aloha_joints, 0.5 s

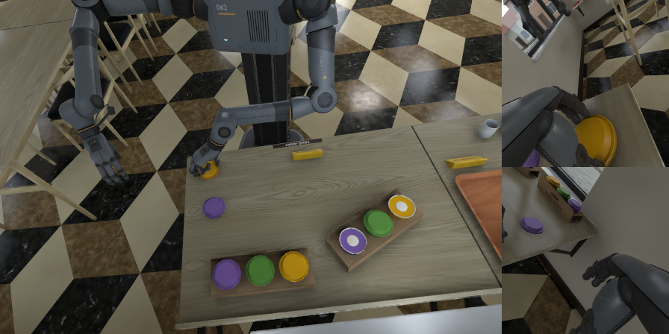R joints 75 85 -95 95 121 -31 -32, 601 -360 147, 0 1 -100, 77 64 0, 88, tips 17 -6 124, 28 99 124, 6 99 125, -17 99 121. L joints 29 19 -63 99 19 -57 25, 474 -110 22, 2 -2 -100, -65 76 -3, 68, tips 17 -4 123, 27 -89 125, 6 -89 124, -13 -40 67. Torso joints 663. Base. Camera 956 296 881, -50 -23 -83, -25 96 -11
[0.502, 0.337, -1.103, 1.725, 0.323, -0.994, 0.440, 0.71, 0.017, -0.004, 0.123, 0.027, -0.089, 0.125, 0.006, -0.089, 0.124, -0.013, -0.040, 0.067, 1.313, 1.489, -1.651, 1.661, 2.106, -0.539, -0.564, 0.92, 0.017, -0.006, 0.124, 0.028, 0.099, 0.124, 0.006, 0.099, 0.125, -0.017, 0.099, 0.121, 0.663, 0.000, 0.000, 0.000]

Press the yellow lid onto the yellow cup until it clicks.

[0.503, 0.337, -1.103, 1.721, 0.327, -0.995, 0.440, 0.46, 0.017, -0.015, 0.124, 0.027, -0.084, 0.125, 0.006, -0.085, 0.125, -0.013, -0.040, 0.064, 1.313, 1.488, -1.651, 1.659, 2.107, -0.540, -0.565, 0.92, 0.017, -0.006, 0.124, 0.028, 0.099, 0.124, 0.006, 0.100, 0.125, -0.017, 0.099, 0.121, 0.663, 0.000, 0.000, 0.000]
